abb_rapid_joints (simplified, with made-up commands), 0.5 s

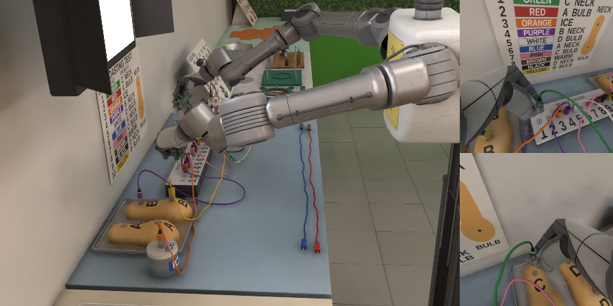R joints 64 69 -93 72 50 -15 108, 811 -516 146, 36 44 -82, 77 -64 0, 1, tips 17 39 134, 17 63 135, 7 49 67, -11 46 60. L joints 77 32 -96 88 28 -33 124, 729 -91 142, -1 -57 -82, -100 1 0, 2, tips 16 -37 134, 17 -61 136, 7 -49 68, -12 -47 60. Torso joints 806. Base. Camera 355 1358 801, 13 -90 -41, -99 -12 -5
T_ROB_R: MoveAbsJ [63.8,69.4,-92.7,71.7,49.9,-14.8,108.4], v10, fine, tool0;
T_ROB_R: g_MoveTo 0.8;
T_ROB_R: Set_thumb [16.6,38.8,134.0];
T_ROB_R: Set_index [17.1,62.9,135.0];
T_ROB_R: Set_middle [7.3,48.7,67.4];
T_ROB_R: Set_ring [-10.7,46.3,59.9];
T_ROB_L: MoveAbsJ [77.1,32.2,-96.2,88.4,28.0,-33.3,124.1], v10, fine, tool0;
T_ROB_L: g_MoveTo 1.6;
T_ROB_L: Set_thumb [16.3,-36.9,134.1];
T_ROB_L: Set_index [17.2,-60.9,135.9];
T_ROB_L: Set_middle [7.2,-48.5,67.8];
T_ROB_L: Set_ring [-11.6,-47.0,60.2];
Set_torso [805.8];
Set_base [0.0,0.0,0.0];

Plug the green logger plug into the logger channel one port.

T_ROB_R: MoveAbsJ [61.5,68.0,-90.8,69.8,47.7,-14.3,109.5], v30, fine, tool0;
T_ROB_R: g_MoveTo 0.0;
T_ROB_R: Set_thumb [17.6,48.5,131.0];
T_ROB_R: Set_index [18.1,53.9,132.0];
T_ROB_R: Set_ring [-10.7,45.4,60.4];
T_ROB_L: MoveAbsJ [75.0,31.3,-95.6,86.8,25.4,-32.6,124.8], v30, fine, tool0;
T_ROB_L: g_MoveTo 0.0;
T_ROB_L: Set_thumb [13.2,-49.6,130.2];
T_ROB_L: Set_index [19.5,-48.8,131.9];
T_ROB_L: Set_middle [7.1,-48.5,67.7];
T_ROB_L: Set_ring [-11.6,-47.1,60.2];
Set_torso [806.7];
Set_base [0.0,0.2,0.0];
